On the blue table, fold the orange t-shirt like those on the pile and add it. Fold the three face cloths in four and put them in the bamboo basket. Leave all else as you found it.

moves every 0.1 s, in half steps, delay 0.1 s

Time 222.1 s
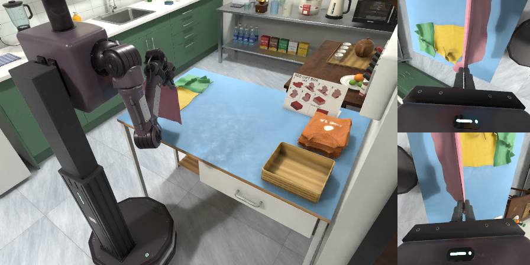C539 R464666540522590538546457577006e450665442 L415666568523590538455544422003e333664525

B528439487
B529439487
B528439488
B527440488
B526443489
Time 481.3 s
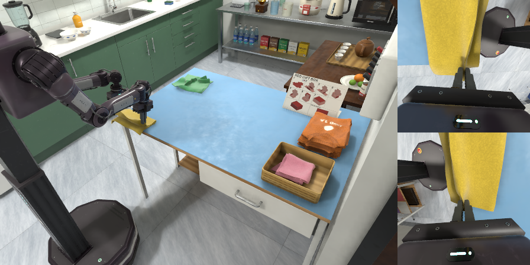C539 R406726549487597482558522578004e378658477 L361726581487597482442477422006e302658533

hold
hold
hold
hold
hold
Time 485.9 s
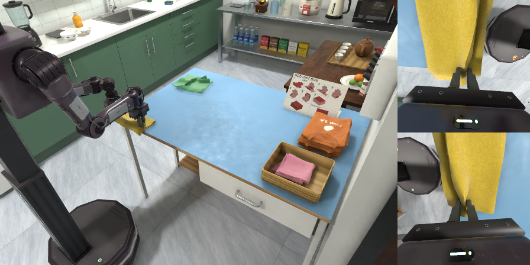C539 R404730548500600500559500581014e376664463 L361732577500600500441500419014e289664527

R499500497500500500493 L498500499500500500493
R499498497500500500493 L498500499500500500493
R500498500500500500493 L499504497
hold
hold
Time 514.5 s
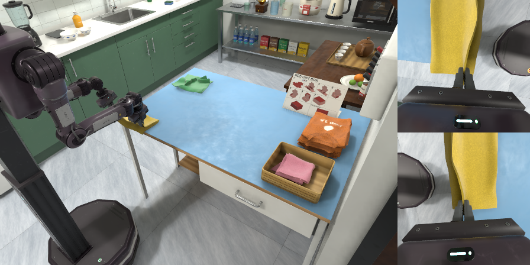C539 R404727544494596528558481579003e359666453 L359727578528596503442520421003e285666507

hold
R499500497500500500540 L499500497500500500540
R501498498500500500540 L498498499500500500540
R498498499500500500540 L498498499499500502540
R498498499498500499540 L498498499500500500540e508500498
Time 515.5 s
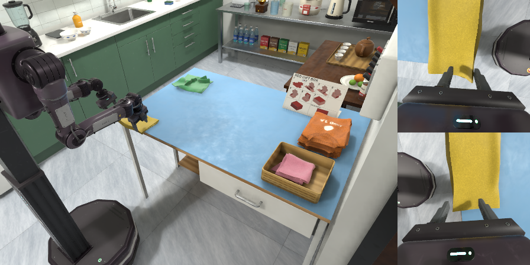C539 R403727544494596527558481580070e359666453 L359727577528596503442519421064e286666507

hold
hold
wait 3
R498486499501500498500 L498490499503500499500
R499474497502500497495 L498478496504500498495
R499462494504502493500 L496470495506498499500
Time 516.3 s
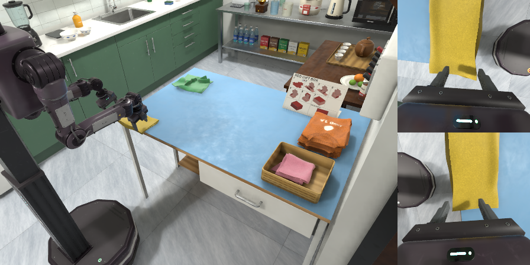C539 R403725544495596528557480579070e359666452 L359725577528596504442521421070e285666506

R501454491504502490489 L496466495507498500490
R504450486504502486500 L496464495508500498500
R506448483504504482483 L495462497509500496495
R510448476504506479500 L495464497511498497500
R512452470504506479496 L495468497511498497497
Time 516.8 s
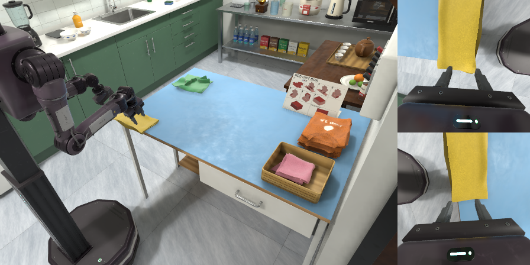C539 R405713541509595531556470577053e361666443 L358716576530595512444527422055e280666504

R510460469504504482500 L493474496508498498500
R509468470504502486500 L494480499508500498500
R509476477502502489500 L496488500506500499500
R505484484500502493500 L497492498503500499500
R503492492
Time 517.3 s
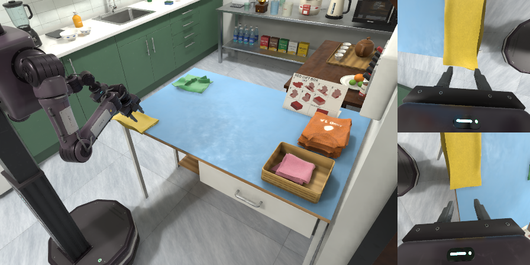C539 R408703533524591533554460574049e375664427 L357711576531593519445534424052e273666504

R499496497500500500497
R498498499500500500497
R498500499500500500497
hold
hold
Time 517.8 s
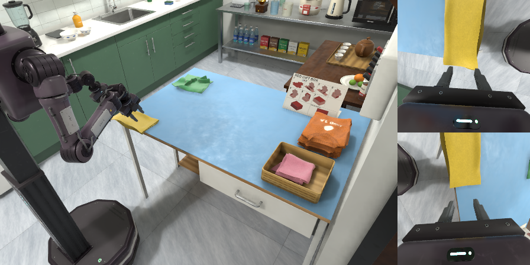C539 R408703533524591533554460574046e375664427 L357711576531593519445534424052e273666504

hold
B500498500
B502491501
R499498497 L498498499 B504481503
B506471504
B508462505
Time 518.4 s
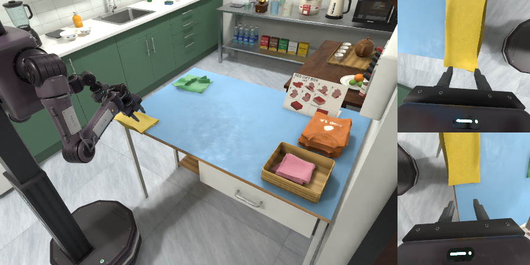C539 R413703531524591533553460574046e382664424 L362711574531593519445534424052e280666501

B510455506
B511449507
B511444508
B512441508
B513440508
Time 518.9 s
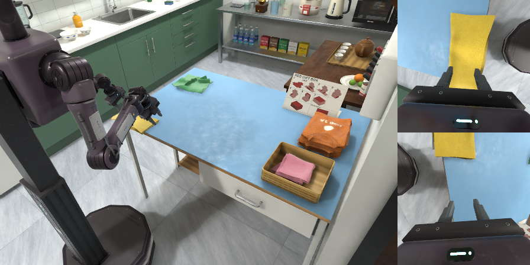C539 R439703522523591533551460576046e410664415 L386711563530593520447534422052e306666488

B513440508
B512441508
B512445508
B511450507
B509456506
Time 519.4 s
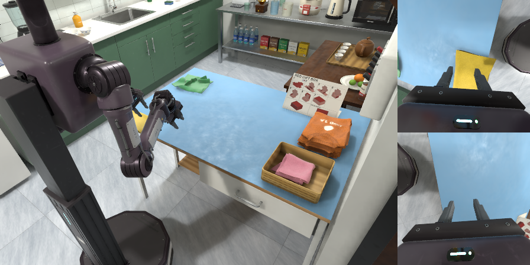C539 R467703512521591534549460577046e441664405 L413711552530593521450534421052e334666476

B507463505
B506472504
B504481503
B502491501
hold
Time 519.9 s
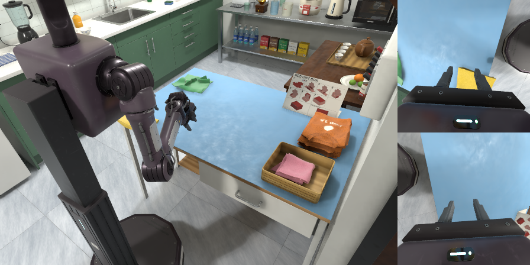C539 R480703509521591535548460578046e455664401 L425711548529593522451534420052e347666470

hold
hold
hold
hold
hold
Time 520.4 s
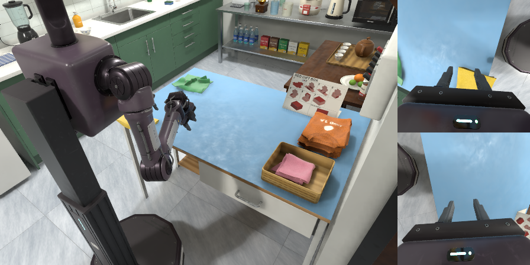C539 R479703509521591534548460578046e454664401 L424711548530593521451534420052e347666470

hold
hold
L483494508506496501500
L466490521512494503500
L449488530517490503500
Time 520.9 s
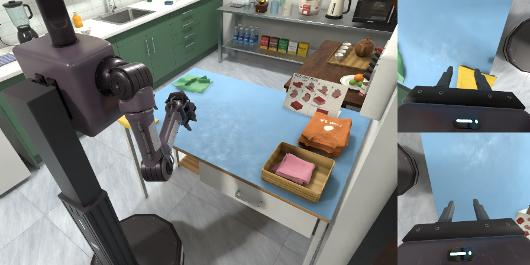C539 R479703509521591534548460578046e454664401 L421710551528592526452537420052e342666472

L437486537521486504500
L433488541526484504500
L433490541525482501500
L434494539517480492500
L437498537510478480500e487494445
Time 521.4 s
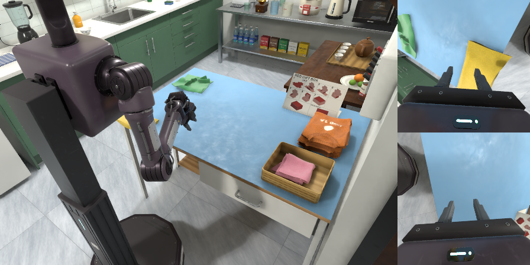C539 R479703509521591534548460578046e454664401 L403707562522585548465553423052e321661478

L441498531508476476500e509500428
L442498530506476475500e513498437
L445500527506478475500e512498451
L448500527506478475500e514498459
L454500525504478474500
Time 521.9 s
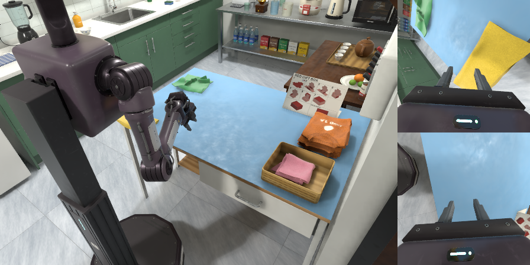C539 R479703509521591534548460578046e454664401 L389707570529577557493561421052e323661464

L459500521500478474500
L463500517495480474500
L466500517495482471500
L467502515495482471500
L468504513494482472500
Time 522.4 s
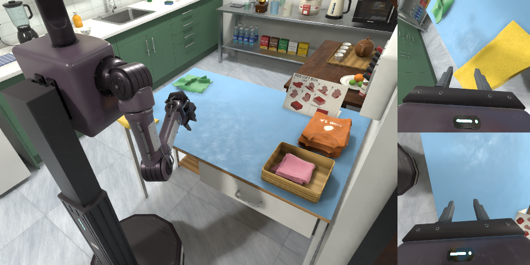C539 R479703509521591534548460578046e454664401 L378708576537569562527556422052e329661458

L471504513492482471500
L473504514493482470500
L474506512495482471500
L475506510494482472500e517506506
L475504510494484472500e518506509
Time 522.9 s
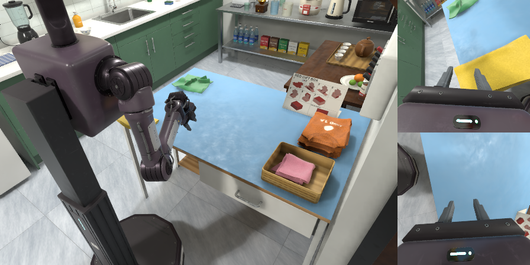C539 R479703509521591534548460578046e454664401 L370710580544562565554539425052e333663459

L477504511495484471500
L477506511492482471500
L477504511490484470500
L478504510490484470500
L478506510489484472500
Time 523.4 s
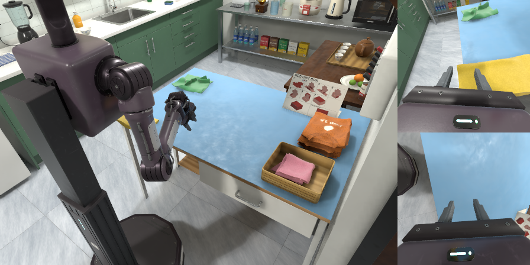C539 R479703509521591534548460578046e454664401 L364711584550554567573515433052e336664462

L479508508491484473500
L478508510492484471500
L480506509490484470500
L480506509489486472500
L481508507490484470500
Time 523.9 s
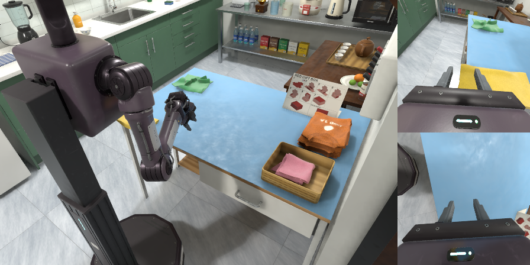C539 R479703509521591534548460578046e454664401 L358714587554547570583488445052e337665467

L481510507492484471500
L484510507491484473500
L485508505489484472500
L487508502490484470500
L489508503490486470500
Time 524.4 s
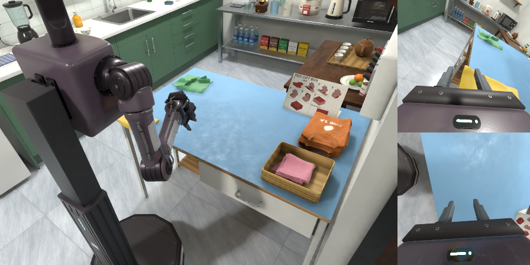C539 R479703509521591534548460578046e454664401 L354717589554539574583460461052e339666470

L491508504490488470500
L492508502491490469500
L492508502491492469500
L492508502489494468500
L493508500489496468500
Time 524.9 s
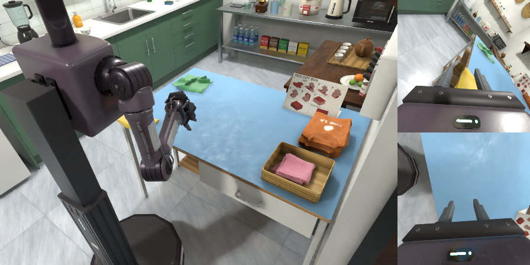C539 R479703509521591534548460578046e454664401 L352719590558529576569433473052e338666477

L493508500491494469500
L494508501491494469500
L494508501489494468500
L494508499489494468500
L496510500491494469500
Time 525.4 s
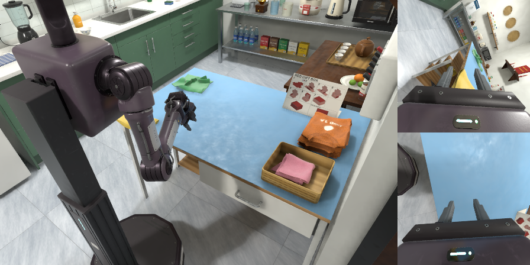C539 R479703509521591534548460578046e454664401 L350722591561518577546413484052e335665485

L496512500491496469500
L497512501489496468500
L502514501491494466500
L502514501491494469500e458464582
L498516499491494473500e466464571
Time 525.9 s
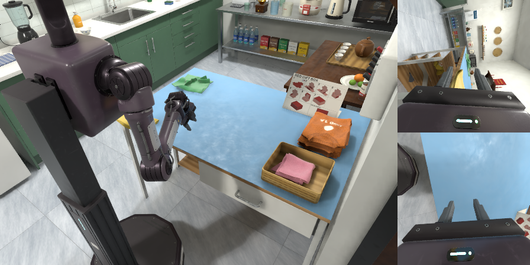C539 R479703509521591534548460578046e454664401 L350726591561506579517402494052e326659501

L490520496490494478500e485478540
L497516493494496480500
L509516496496498483500
L520518498496500491500
L528518501498500496500e517508499
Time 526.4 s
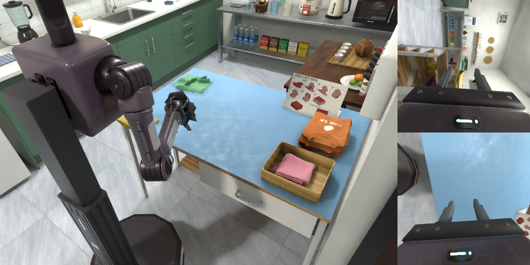C539 R479703509521591534548460578046e454664401 L350732591559500581501400500052e326657507

L526516500e516510493
L515508498e510506495
Le506500499
hold
hold
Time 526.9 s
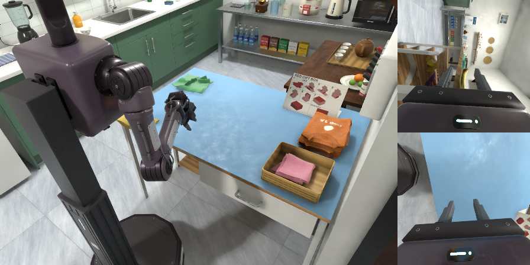C539 R479703509521591534548460578046e454664401 L354734591559501581500400500052e328658506

hold
L501498498
hold
L504498498
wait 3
L507498493
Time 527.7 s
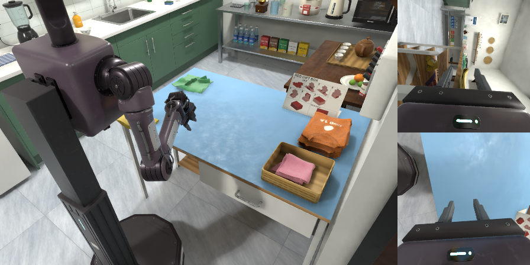C539 R479703509521591534548460578046e454664401 L354734592559501581500400501052e328658506

L515496488501500498500
L518496485
L520496487
L520496487
L518494485
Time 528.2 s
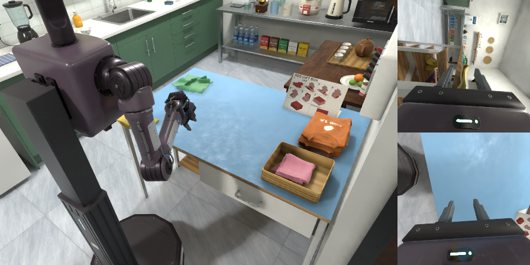C539 R479703509521591534548460578046e454664401 L358734589559500581500400500052e329660502

L518494485
L517494487
L511496490
hold
hold
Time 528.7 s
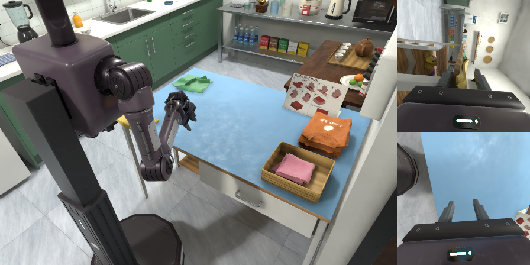C539 R479703509521591534548460578046e454664401 L362733587559500581500400500052e330661498

L499498497502500501460
L499498497502500501460
L501498498500500500460
hold
hold
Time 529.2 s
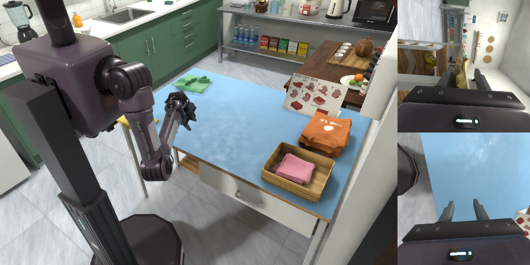C539 R479703509521591534548460578046e454664401 L362733587559500581500400500051e330661498

L499496497501498498460
L499496497501498498471
L499498497500500500500
hold
hold
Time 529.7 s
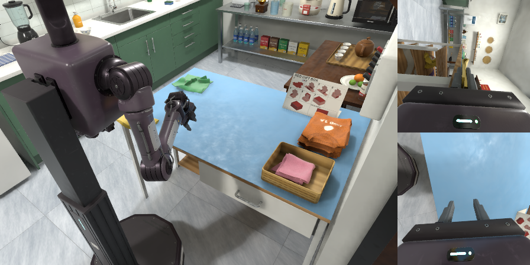C539 R479703509521591534548460578046e454664401 L362733587558500581499400500006e331661498

L501498498
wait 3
L502494497504500505500
L502490497507500511500
L503484495511500516500
L507480493515500521500
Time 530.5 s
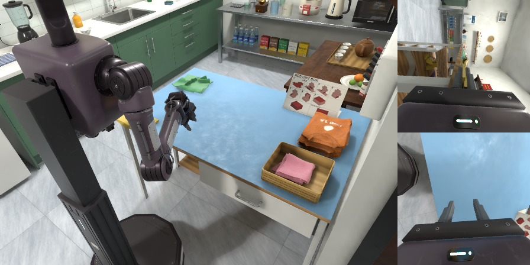C539 R479703509521591534548460578046e454664401 L362733587558500581504400497006e331662495

L508478491518502525500
L508476491519502526500
L510476492521500527500
L510476492521500527500
L511476490519500526500
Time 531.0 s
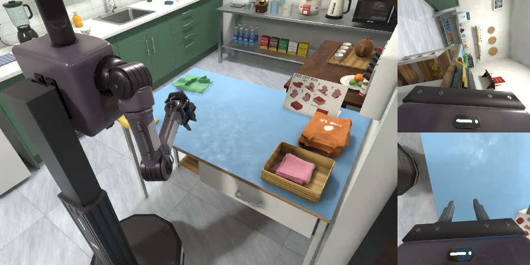C539 R479703509521591534548460578046e454664401 L364727585559500581529406479006e332665481

L512476488519500526500
L513476487521500527500
L515478488521500527500
L516478486520500524500
L516476486519500526500
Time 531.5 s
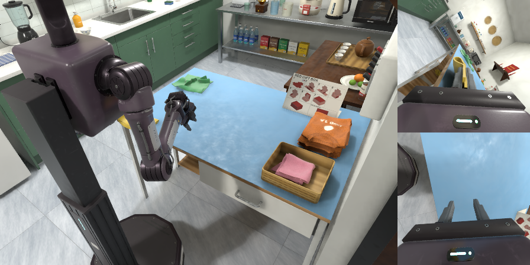C539 R479703509521591534548460578046e454664401 L368721582559500581550422463006e333665472

L517478484519500526500
L517478484519502526500
L518476485521502527500
L519474484521500527500
L520472482519500526500
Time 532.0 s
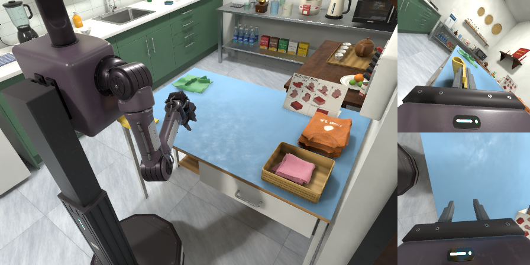C539 R479703509521591534548460578046e454664401 L372715579560500580565442451006e333664465

L522472480519500526500e509496470
L524474480520500524500
L523478481520500524500
L524482480521502527500
L524484480521502527500
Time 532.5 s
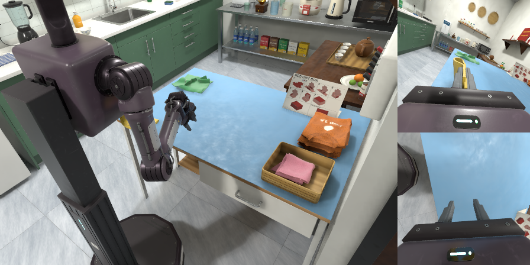C539 R479703509521591534548460578046e454664401 L378709574560500580576469443006e335662457

L525486478519500526500
L525488478519500526500
L525490478519500526500
L528492477519502526500
L532496475521502527500
